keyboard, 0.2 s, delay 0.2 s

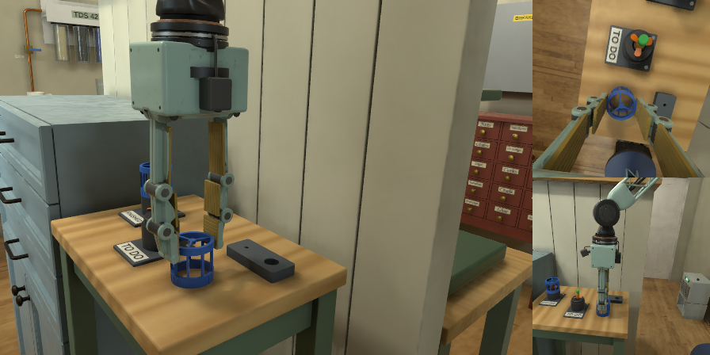R -91 213 499, 0 100 0, 73 0 69, 56. Camera 276, 1 25 97, 100 -4 0

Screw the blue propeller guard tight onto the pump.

> r15 q4 x10
